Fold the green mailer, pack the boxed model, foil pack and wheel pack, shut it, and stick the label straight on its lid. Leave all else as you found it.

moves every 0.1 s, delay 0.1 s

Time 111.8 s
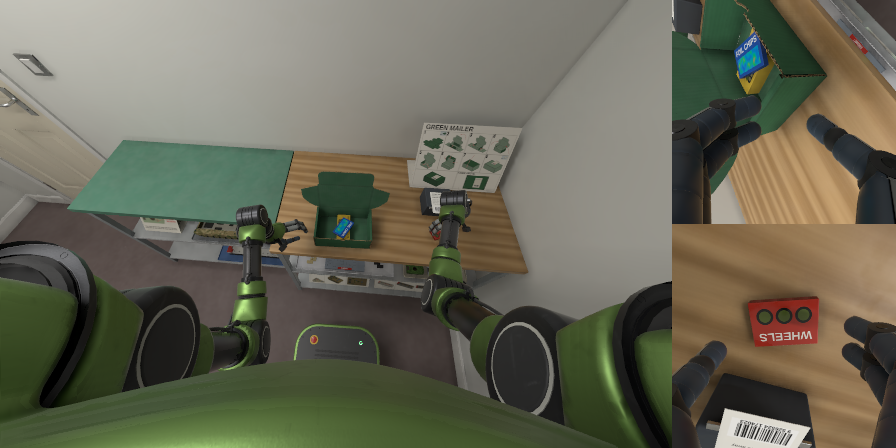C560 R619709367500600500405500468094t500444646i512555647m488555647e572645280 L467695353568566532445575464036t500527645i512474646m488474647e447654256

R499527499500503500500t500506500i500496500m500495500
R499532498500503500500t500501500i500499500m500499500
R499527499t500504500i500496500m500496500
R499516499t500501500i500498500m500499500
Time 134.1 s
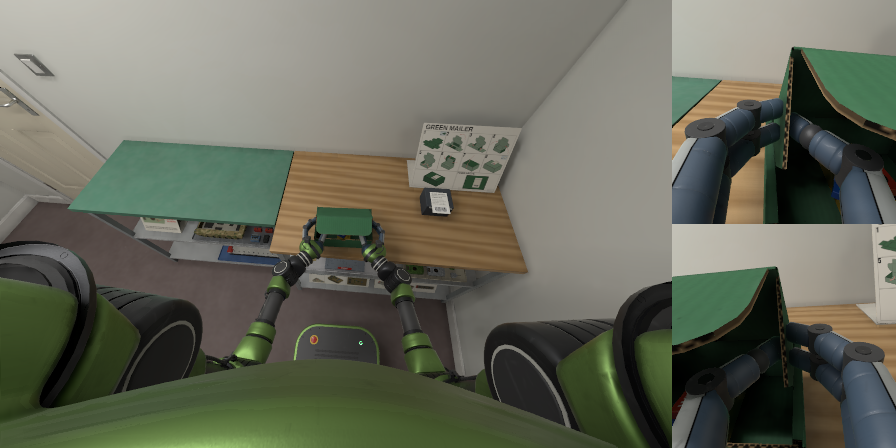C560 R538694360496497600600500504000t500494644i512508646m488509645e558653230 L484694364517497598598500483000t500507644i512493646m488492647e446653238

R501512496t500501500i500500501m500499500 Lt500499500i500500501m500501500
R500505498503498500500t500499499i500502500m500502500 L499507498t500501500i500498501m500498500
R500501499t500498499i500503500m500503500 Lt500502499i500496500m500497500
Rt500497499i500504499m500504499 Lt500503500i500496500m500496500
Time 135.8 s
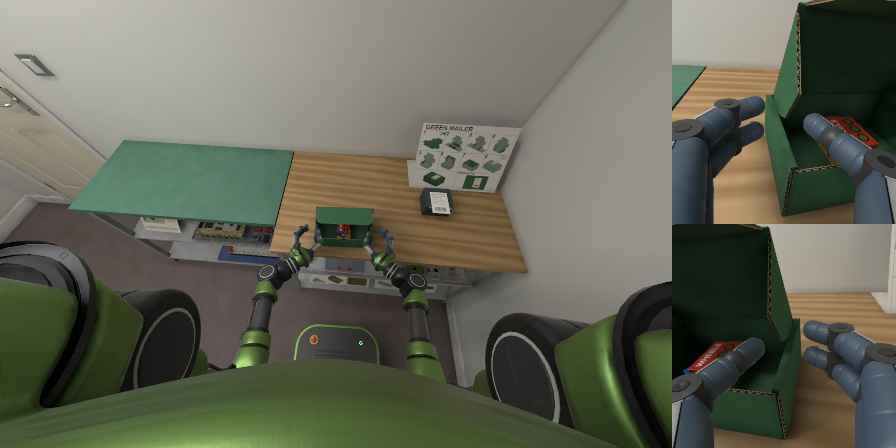C560 R543693352484510598599500516032t500475645i512524647m488524646e554652224 L478693356530510595595500470032t500525646i512476647m488476647e450652230

R521497536503487474500 L508463460526541521500t500506500i500494500m500494500
R516500543507485470500 L520459455536543525500
R514500543508484469500 L525458458540539528500t500506500i500494500m500493500
R513500542509483469500 L527459464543535529500
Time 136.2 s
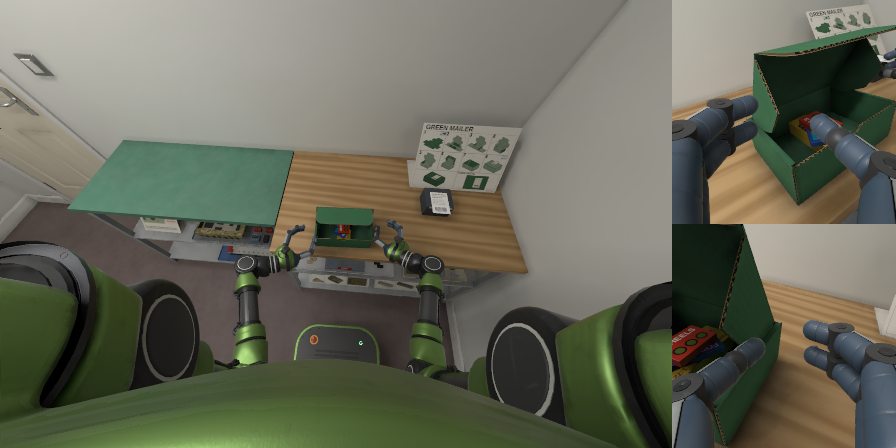C560 R552691362471516594590471533030t500476645i512523646m488523646e557654239 L479680343568500574569536437045t500532646i512470647m488470647e454652233

R512500539509481470500 L528460470544531529500t500506500i500494500m500494500
R510501537508480471500 L528462476545529529500
R509501535508479471500 L528465481544526529500t500506500i500494500m500494500
R508501533507479472500 L527468485544523529500
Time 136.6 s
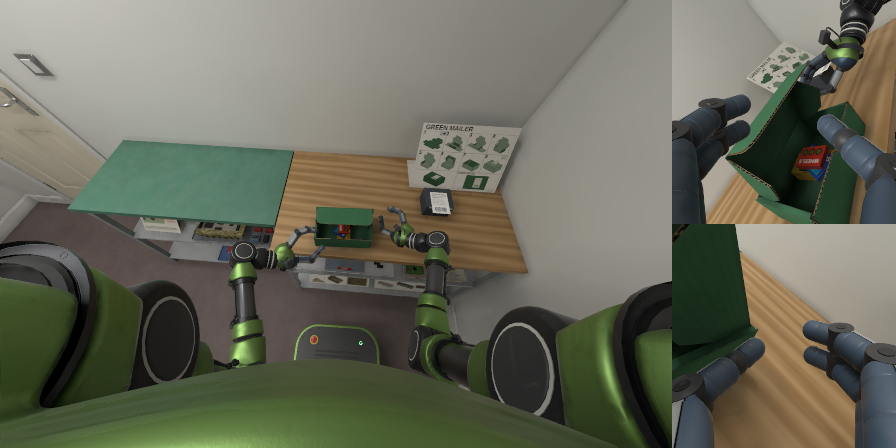C560 R555692375459518589569442544030t500476645i512523646m488523646e562654253 L487668333588497547531578446055t500537646i512465647m488464647e452652232

R507501530507478472500 L526471491543520528500
R505501527507476473500 L527473497543517527500
R504501525506475473500 L530475508544513526500
R502502523506475474500 L534476523545511524500
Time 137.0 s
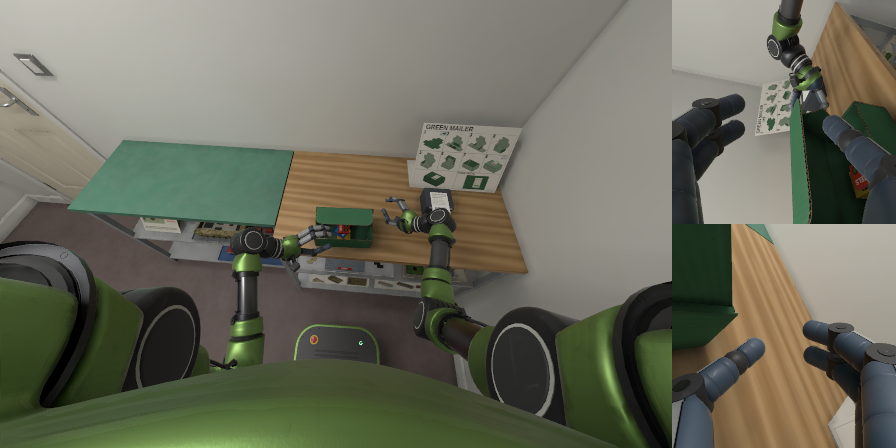C560 R557693386442528576528419551030t500476645i512523646m488523646e568648274 L498657329596512524488599498063t500541646i512461647m488460647e448652233

R501502520505474475500 L538477538545512525500
R500503517504474475500 L541477551543515528500
R499503514503473475500 L542478558540517532500
R498503511502473475500 L542479560537516534500
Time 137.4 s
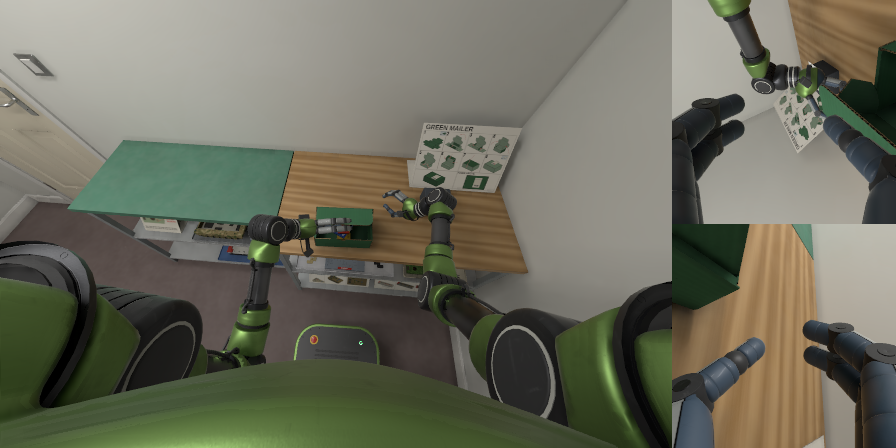C560 R557695393431543559487413548030t500476645i512523646m488523646e570642288 L511650343593531519463578550064t500541646i512461647m488460647e447654250

R496504508502472476500 L538482556534514536500
R494506506501472477500 L532485548531513537500
R491510504500471477500 L524491535527512538500
R488516503499471477500 L515500520522512540500
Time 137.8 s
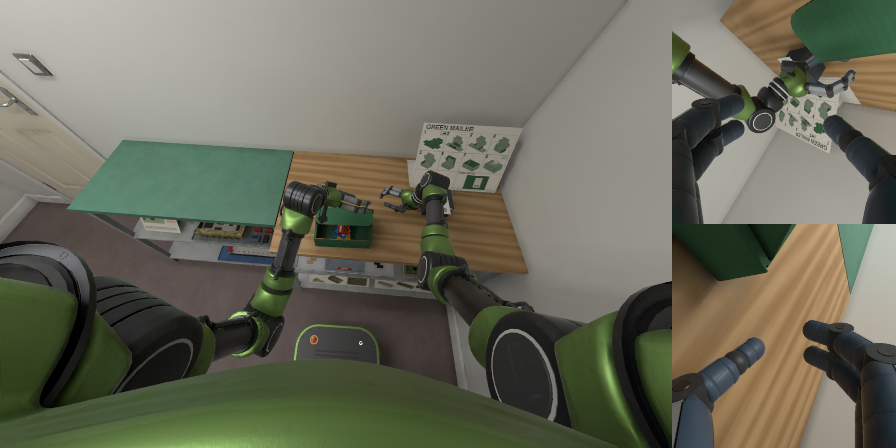C560 R556697395430562536449422536030t500476645i512523646m488523646e568635298 L523645361577560522452533581064t500541646i512461647m488460647e458652270

R485521502498471477500 L508517509516512542500
R483526502497472477500 L504539503510513544500
R485522501497477481500 L503543500506511538500
R491513499498486488500 L501531499503507524500
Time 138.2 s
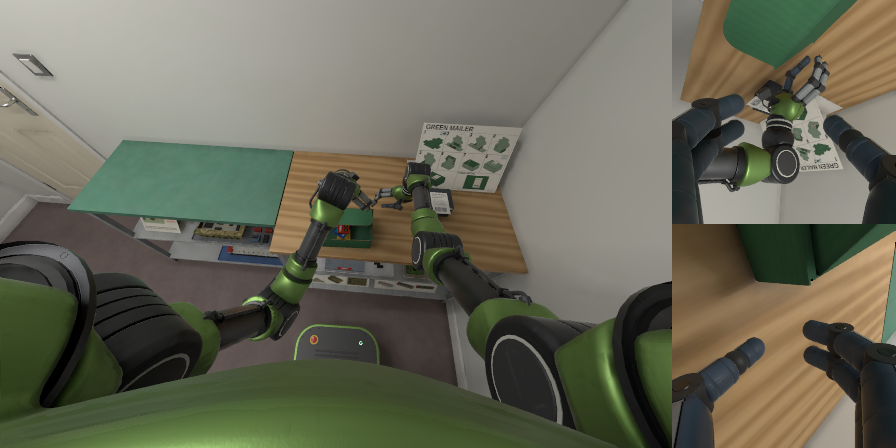C560 R552706396441580512422440515030t500476645i512523646m488523646e563626310 L526653365544586526459494591064t500541646i512461647m488460647e465650274

R496504498
hold
hold
R499499498500500500500
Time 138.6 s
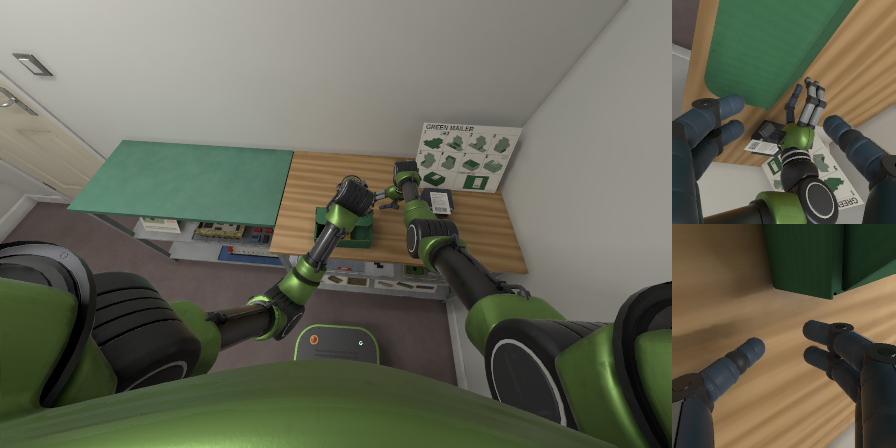C560 R550708395446584506416446509030t500476645i512523646m488523646e561624311 L526659365532591526465486593064t500541646i512461647m488460647e466649273

hold
hold
hold
hold
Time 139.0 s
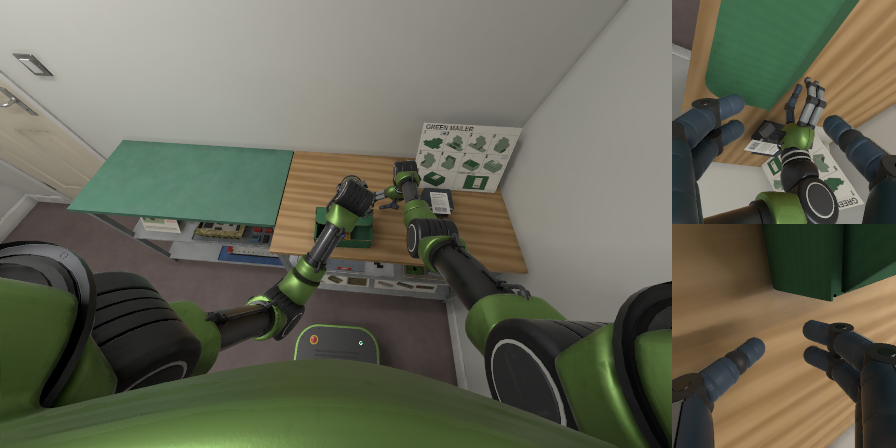C560 R550708395446584506416446509030t500476645i512523646m488523646e561624312 L526659365532591526465486592064t500541646i512461647m488460647e466649273

L499499498
R499498497
L499499498
R499498498 L499499498
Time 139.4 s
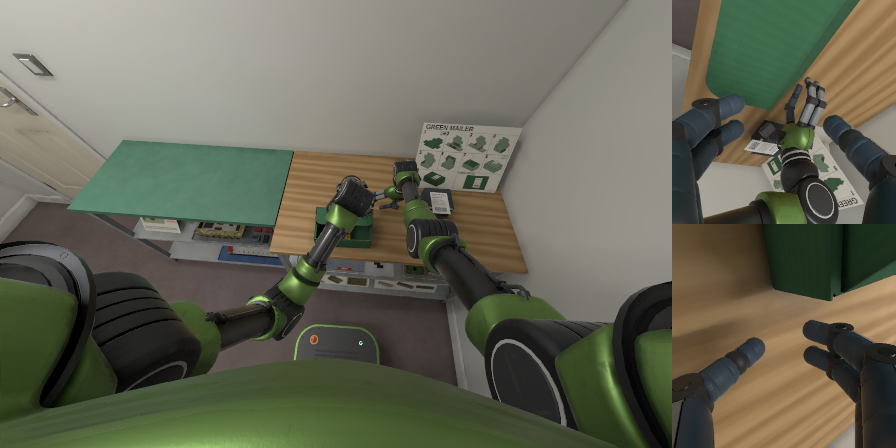C560 R550708395446584506417446509030t500476645i512523646m488523646e561624312 L526659365532591526464486592064t500541646i512461647m488460647e466650273

hold
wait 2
R496500496 L499505496
R491502494500499500500 L499511494500499500500
R488503492 L499516491
